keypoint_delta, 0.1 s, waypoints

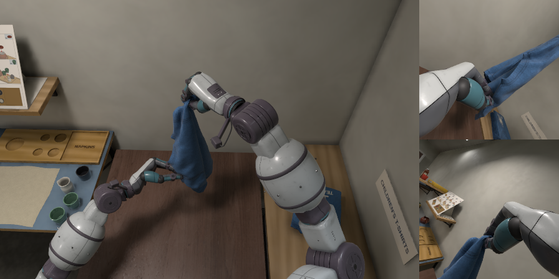R -74 618 699, -46 70 54, -46 -71 53, 0, tips 21 43 154, 29 63 155, 7 59 153. L -130 931 654, 99 9 -10, -10 2 -99, 0, tips 19 -50 153, 29 -65 155, 5 -57 153. Base. Camera 1218, -2 75 66, 100 2 0

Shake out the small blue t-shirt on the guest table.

R522519498498499499498499499t505535486i499475489m500492495 L447448504490548503491545503t506466484i500526488m501508496
